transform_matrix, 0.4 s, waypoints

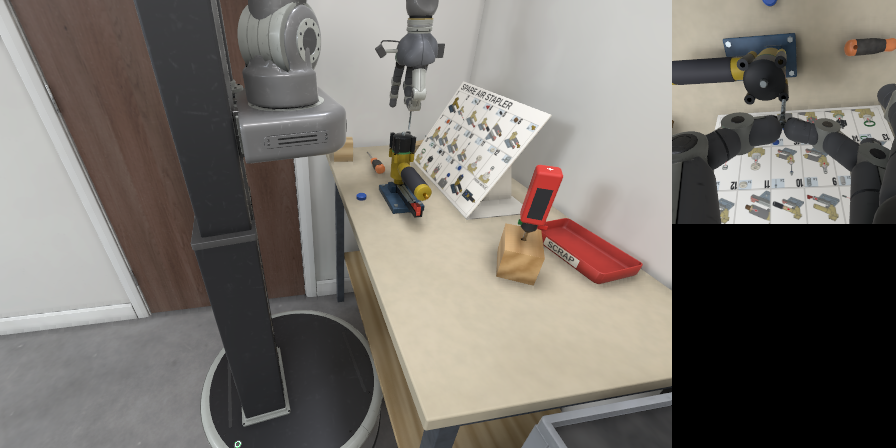R 406 139 1068, -1 -1 -100, 24 97 -1, 1, tips 0 -15 158, 30 94 176, 0 10 160, -30 95 177. Base. Camera -32 -681 1295, 22 81 -54, 96 -28 -1
matrix: -0.970 0.243 -0.006 0.406 0.243 0.970 -0.006 0.139 0.004 -0.007 -1.000 1.068; gripper: 0.001; thumb: 0.000 -0.015 0.158; index: 0.030 0.094 0.176; middle: 0.000 0.010 0.160; ring: -0.030 0.095 0.177
base: 0.000 0.000 0.000

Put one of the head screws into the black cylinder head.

matrix: -0.970 0.243 -0.017 0.406 0.244 0.970 -0.020 0.140 0.011 -0.023 -1.000 1.058; gripper: 0.000; thumb: 0.000 -0.009 0.155; middle: 0.000 0.002 0.156; ring: -0.030 0.095 0.176
